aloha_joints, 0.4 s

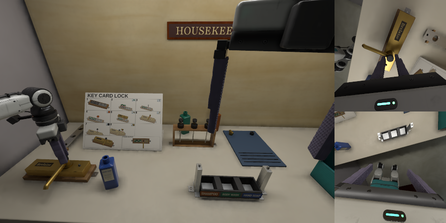R joints 144 10 -105 78 -38 98 -115, 374 -12 392, 0 0 -100, 0 -100 0, 128. L joints 35 92 -35 86 92 -89 138, 360 601 97, 0 0 -100, 59 81 0, 34. Torso joints 363. Base. Camera 153 39 522, 80 38 -45, 43 -90 0
[0.606, 1.611, -0.616, 1.495, 1.604, -1.562, 2.410, 0.27, 2.508, 0.166, -1.837, 1.360, -0.659, 1.711, -2.011, 1.00, 0.363, 0.000, 0.000, 0.000]

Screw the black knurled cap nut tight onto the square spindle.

[0.599, 1.614, -0.611, 1.498, 1.606, -1.559, 2.862, 0.15, 2.508, 0.166, -1.837, 1.360, -0.659, 1.711, -2.011, 1.00, 0.363, 0.000, 0.000, 0.000]
